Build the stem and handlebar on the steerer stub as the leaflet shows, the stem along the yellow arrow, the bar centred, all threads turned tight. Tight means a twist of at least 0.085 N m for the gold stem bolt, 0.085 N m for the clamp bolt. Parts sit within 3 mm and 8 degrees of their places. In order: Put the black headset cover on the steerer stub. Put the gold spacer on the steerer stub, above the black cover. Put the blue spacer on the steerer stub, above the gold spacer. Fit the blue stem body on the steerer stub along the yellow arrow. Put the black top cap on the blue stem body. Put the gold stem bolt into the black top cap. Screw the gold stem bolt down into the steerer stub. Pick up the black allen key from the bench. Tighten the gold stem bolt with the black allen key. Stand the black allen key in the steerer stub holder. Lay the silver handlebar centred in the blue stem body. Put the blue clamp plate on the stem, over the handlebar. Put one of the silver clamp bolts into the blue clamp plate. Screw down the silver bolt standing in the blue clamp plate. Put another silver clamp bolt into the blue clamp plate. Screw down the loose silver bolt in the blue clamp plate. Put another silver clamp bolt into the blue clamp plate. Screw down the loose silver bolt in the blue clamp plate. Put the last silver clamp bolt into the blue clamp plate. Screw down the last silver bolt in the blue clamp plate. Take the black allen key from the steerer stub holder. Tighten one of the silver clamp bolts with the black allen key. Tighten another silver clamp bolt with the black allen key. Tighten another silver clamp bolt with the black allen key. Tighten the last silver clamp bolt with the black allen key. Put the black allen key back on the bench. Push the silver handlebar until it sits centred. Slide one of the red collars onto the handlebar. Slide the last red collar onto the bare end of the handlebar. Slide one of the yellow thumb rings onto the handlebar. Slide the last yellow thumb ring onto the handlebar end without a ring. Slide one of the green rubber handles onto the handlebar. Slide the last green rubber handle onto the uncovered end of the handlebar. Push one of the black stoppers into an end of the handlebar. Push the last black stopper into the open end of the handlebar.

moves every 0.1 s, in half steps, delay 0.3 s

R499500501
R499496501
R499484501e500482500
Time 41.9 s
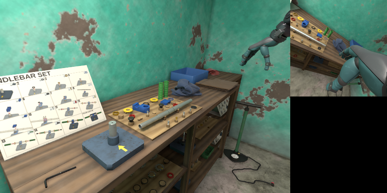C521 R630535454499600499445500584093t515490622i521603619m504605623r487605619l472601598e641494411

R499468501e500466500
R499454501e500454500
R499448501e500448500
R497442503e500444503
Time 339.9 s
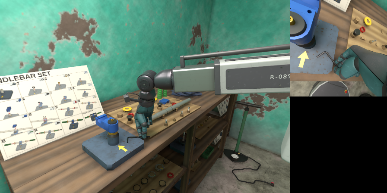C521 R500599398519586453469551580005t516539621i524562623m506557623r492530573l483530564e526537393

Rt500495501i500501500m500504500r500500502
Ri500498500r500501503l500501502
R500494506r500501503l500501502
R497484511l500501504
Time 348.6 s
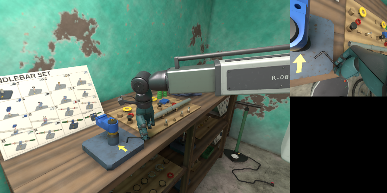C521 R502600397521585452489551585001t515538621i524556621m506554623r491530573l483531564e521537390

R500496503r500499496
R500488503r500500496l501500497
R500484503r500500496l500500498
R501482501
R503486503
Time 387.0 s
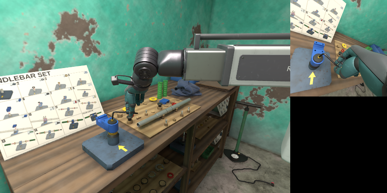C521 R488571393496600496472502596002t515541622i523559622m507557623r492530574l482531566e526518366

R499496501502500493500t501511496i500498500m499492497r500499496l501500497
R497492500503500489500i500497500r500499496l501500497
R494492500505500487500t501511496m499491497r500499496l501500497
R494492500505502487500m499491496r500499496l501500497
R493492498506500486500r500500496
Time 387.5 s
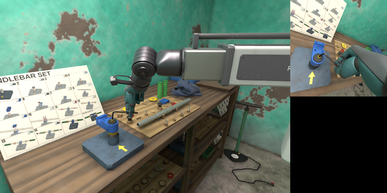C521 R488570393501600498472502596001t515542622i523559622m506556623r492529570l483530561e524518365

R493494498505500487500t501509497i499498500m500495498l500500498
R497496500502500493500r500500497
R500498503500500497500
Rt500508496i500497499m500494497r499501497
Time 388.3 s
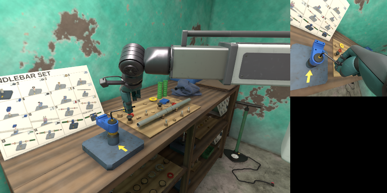C521 R486568392512599502473501596000t516547620i523558622m507552622r492529564l483531557e517516363

R501496504500498500500
R501494504500496500500
R501494501500502500500
R501496499500506500500
R501496501
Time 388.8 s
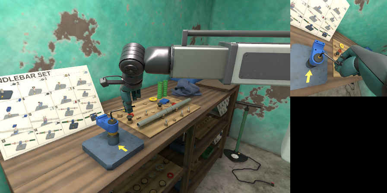C521 R486568392512599502471501596000t517547620i523557622m507552622r492529564l483531557e517516363

R501492504500498500500
R500490506
R501486504
R500484503
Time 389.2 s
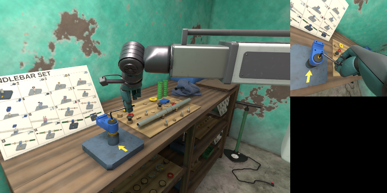C521 R486566392512599502473501596000t517547620i523558622m507552622r492529564l483531557e517515363

R500484503
Rt500509496
R503492503
hold
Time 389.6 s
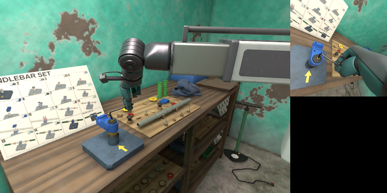C521 R486564392512599502472501596000t517546621i523558622m507553622r492529564l483531557e517513363

Rt499510496
Rt499508497i500498500m499496498
Rt500503499i500499500m500498500
Rt500499500i500500499m500500499r500500499l499500500
Ri500501500m500500499r500500499l499500500
Rt500500499m500501499r500500501l501500500
Rt500501499i500501500r500500501l501500500
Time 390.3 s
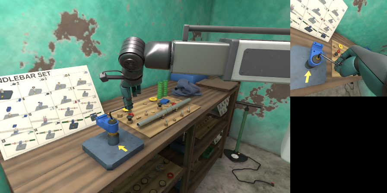C521 R486564392512599502472501596000t517545621i524559622m507553623r492529564l483531557e517513363

Rt500499499i500503500m500502500
Rt499491499i500508500m500508499r500500503l500500502
Rt499487499i500510500m500511499r499501506l500500508
Rt498487500i500508501m499510499l500500510
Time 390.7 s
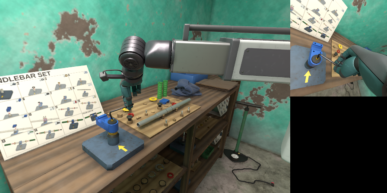C521 R487564392512599502472501596001t517542622i524560622m507556623r492529564l483531556e517513363

Rt499494501m499503501l500500505
Rt499499501m499499501r500501503l500500505
Ri500499500r500501503l501500505
Ri500498500r500501503
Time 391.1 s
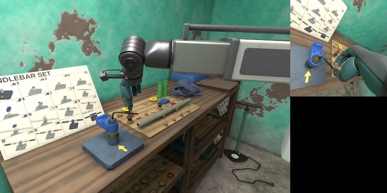C521 R487563392512599502472501596024t515529621i524570623m507567622r492530571l482531564e517513363

R500498503i500497500r500501503l500501502
R500492503i500497500r500501503l500501502
R500486503i500497500
R500490503i500497500l500501502
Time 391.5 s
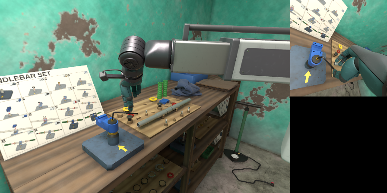C521 R487563392512599502472501596023t515530622i524569623m506565623r492531575l482530568e517512363

hold
hold
R504500504498500504500t500501500i500499500m500499500
R507502504497500511500
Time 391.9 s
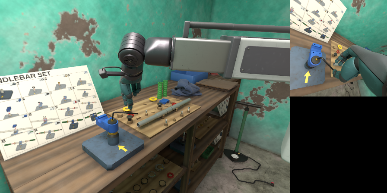C521 R486561392512599502472501596021t515530622i524566623m506565623r492532578l482532570e517511363

R510506505495502518500
R511508506495502521500
R508512506497500517500
R506516503497500511500
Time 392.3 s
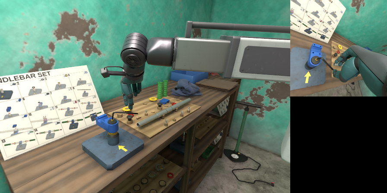C521 R487562392506600501473501596019t515530622i524565623m506565623r492532578l482532570e521512364

R503512503
hold
hold
hold
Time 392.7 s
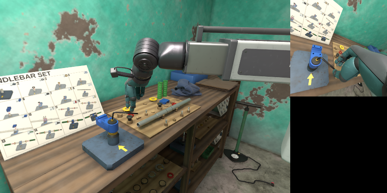C521 R488565393495600498473500596019t515531622i524564623m506564623r492532578l482532570e527514365

R500512503501498501500
R500522503503496500500
R501526504503498500500
R501522504
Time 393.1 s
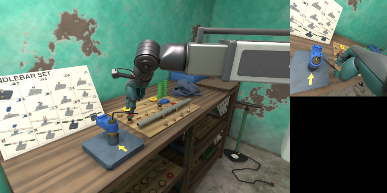C521 R488566393495600499473500596019t515531622i524564623m506564623r492532578l482532570e527515365

R500512503
hold
hold
Rt500504500i500495499m500496500
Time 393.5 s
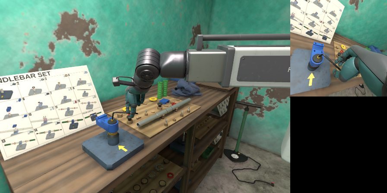C521 R488571393495600500472498596019t515531622i524564623m506564623r492532578l482532570e527519364

Rt500505500i500493499m500494500
Rt500505500i500495499m500494500
Rt500504500m500494500
Rt500504500i500497499m500494500
Rt500504500i500495499m500494500
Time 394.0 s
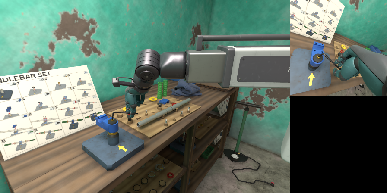C521 R488571393495600500472498596009t515535622i524559622m506559623r492532578l482532570e527519364

Rt500505500i500496499
Rt500500499i500501500m500499499
Rt500506498i499501500m500496498r500499499l501500500
Rt501507497i499499500r500499496l501500497
